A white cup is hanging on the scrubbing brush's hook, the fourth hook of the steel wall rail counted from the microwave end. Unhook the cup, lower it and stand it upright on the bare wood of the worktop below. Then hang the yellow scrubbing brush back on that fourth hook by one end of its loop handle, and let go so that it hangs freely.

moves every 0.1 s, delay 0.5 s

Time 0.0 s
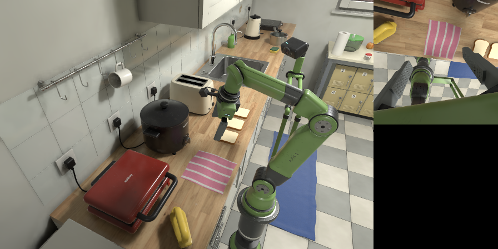C539 R524638422482597517501483598104

hold
R497501505501499501500
R493502512503498504500
R486504522506497507500
R480505531509496511500
R474506538511495513500
R472505540512495515497
R470503538512495516500
R470502536513495516496
R469501533513495516500
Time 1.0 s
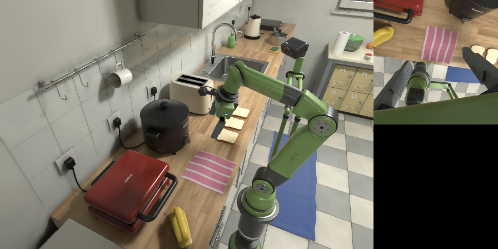C539 R521639428476595521500478598104

R468501530514495516500
R467500527513496516500
R466500524513496515500
R466500522513497514500
R466499520514498514497
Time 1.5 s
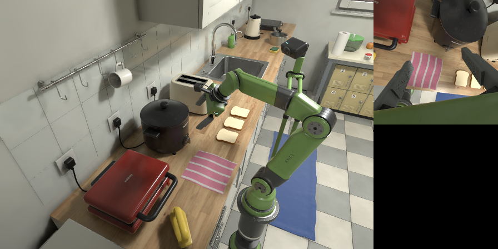C539 R507641445453581535499460592100

R465499518514499513500
R465498517514501512496
R464497515514502511500
R464496514514503510500
R464495514515505509500
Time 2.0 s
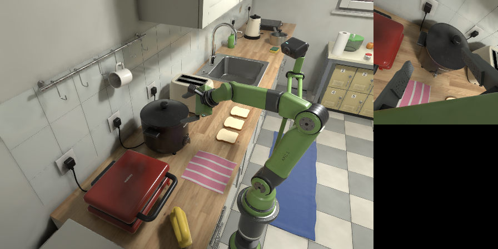C539 R492642457433559546506442582100

R465494514515507508500
R463492513516508507500
R462490512517509507497
R461490509517510506500
R461489506517511506497
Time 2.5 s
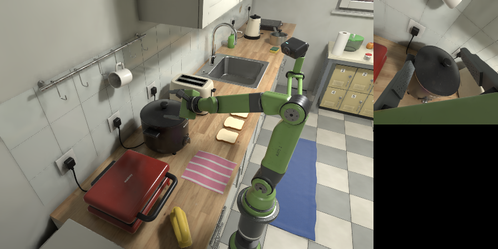C539 R475640465426534558519428567096

R461489502517512506500
R462490499518513506500
R463490495517513506500
R466491492517513506497
R468491490516513506500
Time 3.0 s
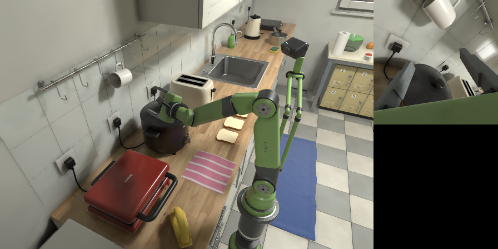C539 R458637470433509574536417542092

R470493488515513506500
R475494490513511506500
R482496494510509505500
R489497498506505504500
hold
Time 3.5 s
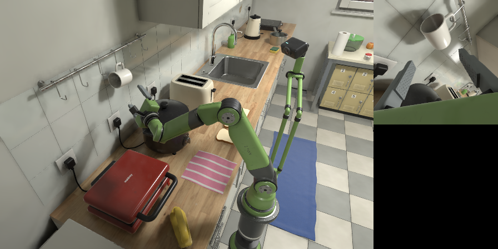C539 R441633468450482585549414510089

hold
R500500501500500500500
hold
hold
R496496509
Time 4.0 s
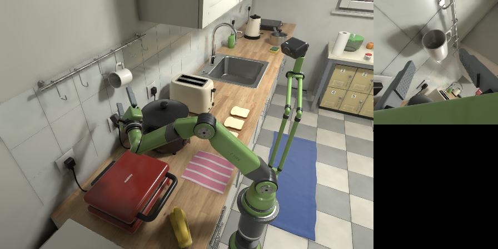C539 R431630465466464587556418488089

R492492519
R488488529
R486487533500501500500
R486487534
R487488531500500500500
R490489526
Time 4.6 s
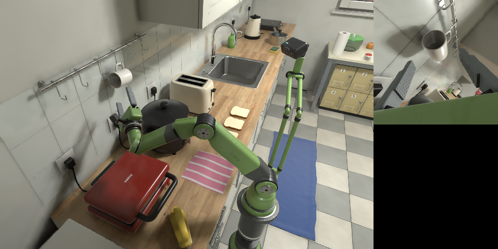C539 R431630466466464587556418488089

R492491521
R494493517
R495495514
R497497507
R498499503
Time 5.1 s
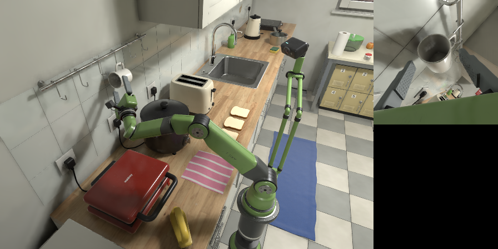C539 R425624481467464587556418488089

hold
R500500500500500500461
hold
hold
hold
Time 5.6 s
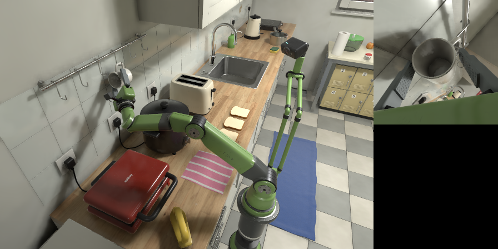C539 R422621488466464587556418488089

hold
hold
hold
hold
R501497498498500499500
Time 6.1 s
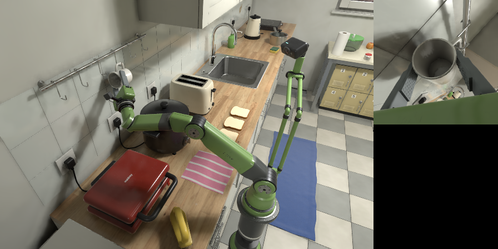C539 R422621488466464587556418488070

R501495497496500498500
R502493496495500497500
R502495496493500497500
R502495494492500496500
R502497493490500494500
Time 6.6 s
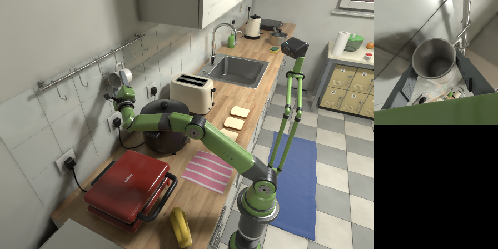C539 R422621488466464587556418488070

R503497494489500493500
R504497494488501493500
R503497495486502493500
R503498495485503493500
R503497496486503494500
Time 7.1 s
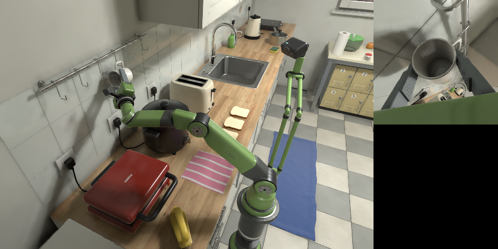C539 R423619486465476590552414497070

R503497497488502495500
R504497499491501496500
R505495501
R507494502497501499500
R508494501
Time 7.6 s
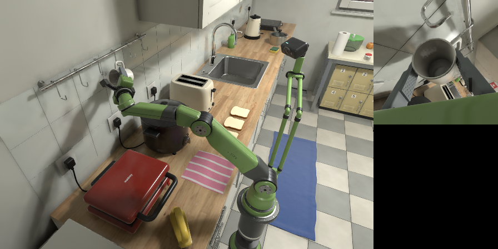C539 R424618484466500594542410516070

R508494499499501499500
R509494498500501499500
R509494497500501500500
R510493496501501501500
R512493493501501502500
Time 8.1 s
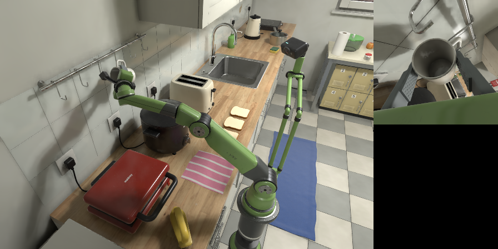C539 R426616483468513594538411525070

R514494490501499502500
R511505484497494502500
R507517480492488501500
R507528478489485501500
R513531479487483502500
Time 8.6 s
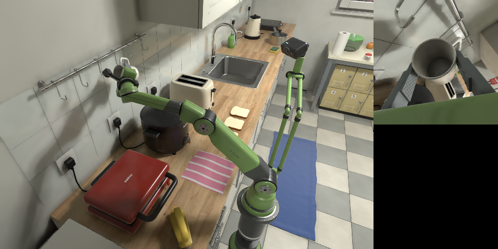C539 R431613482469513594538411525070

R521534479487483502500
R526533480487483502500
R531535479487484502500
R534535479486484502500
R537535477486484502500
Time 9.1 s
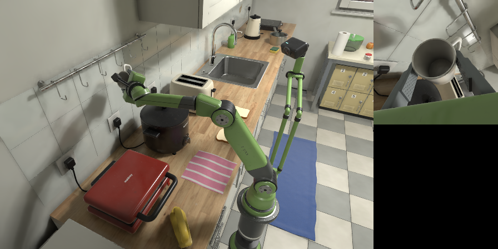C539 R435619474455520587536415538070

R538534477486484501500
R537532476487484501500
R535530476487484501500
R532530475487484500500
R530531475486484498500
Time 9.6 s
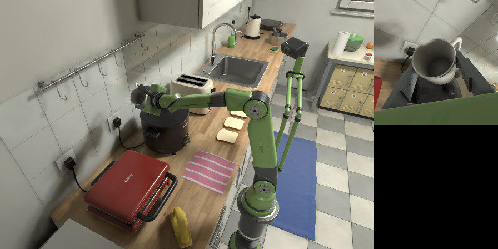C539 R449635465433535565525428564070

R528531476486484496500
R527530478485485496500
R524528482485486495500
R521528486484486494500
R518529491484487493500
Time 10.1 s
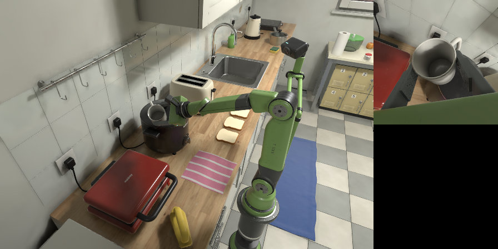C539 R465649453419545537507443582070

R516529495483488493500
R513532498483489494500
R510537501482490495500
R504545504483491497500
R500552505485492498500
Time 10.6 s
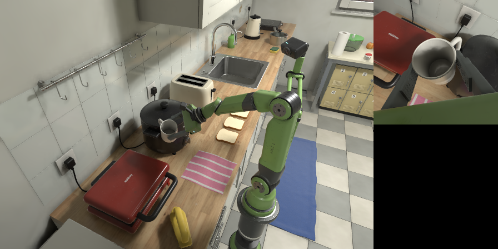C539 R477663445418557505482465592070

R497558505489494499500
R496557503493496500500
R497550502496499501500
R499541501
R500530501
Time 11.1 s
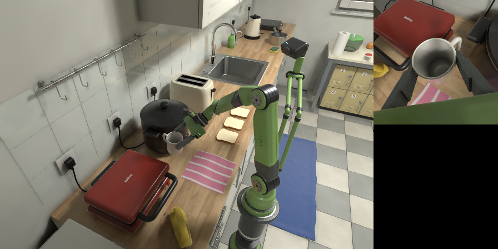C539 R482681445425561475464494593070

R500521500
R500513500
R500508500
R500504500
hold
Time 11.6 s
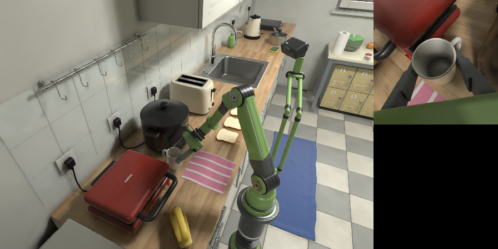C539 R481704446425557466460502592070

R500500500
hold
hold
hold
R500501500
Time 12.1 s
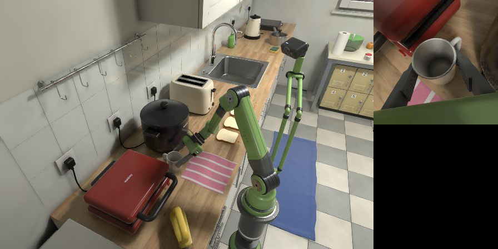C539 R481710446426558466460502592070

R500502500
R500500500
hold
hold
hold
hold
hold
R500500500500500500520
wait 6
R505495502
R511488505
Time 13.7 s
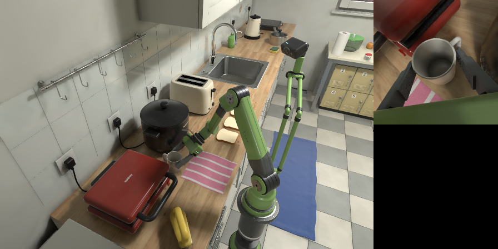C539 R481710446426558466460502592086

R519478508500499500500
R524471509
R523466502503495502500
R519464490507490505494
R511469478510486507500
R506475471511484508487
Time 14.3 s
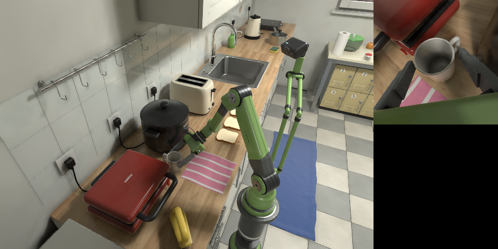C539 R483707447426558466460502592090

R502483468510483509500
R500487467510483509492
R500490466509483509500
R500492466509483509490
R501495465509483510500
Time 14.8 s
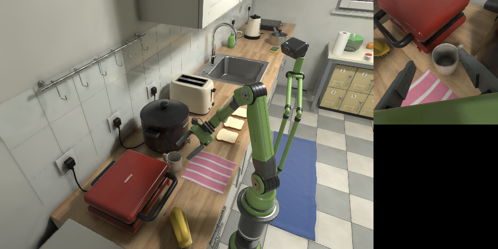C539 R492692444427556462449491585082

R501497465509483510490
R502499466508483510500
R503500466508483509490
R503502466509483509500
R503502466509483509493
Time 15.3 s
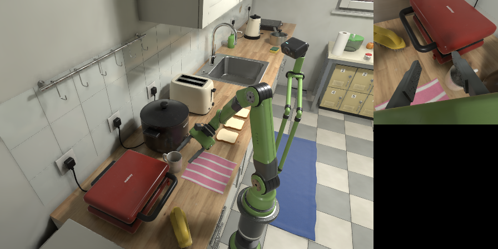C539 R492686428431553451430470565060

R503503466509482509500
R503503467509483508500
R503503467510483508500
R502503467510483509500
R502503467509483509500
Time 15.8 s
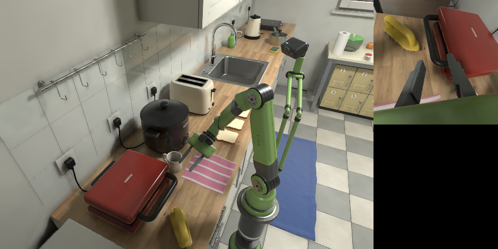C539 R493686412438551440422451539041

R501503467508483510500
R499505467508484510500
R497507466508484511500
R495511469505487509500
R494513475502491507500
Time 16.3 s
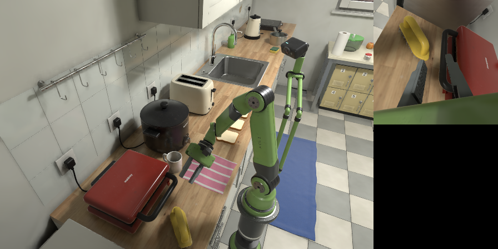C539 R495688396449553432424436508038

R494511484
R497506493
hold
R500500500500500500500
hold
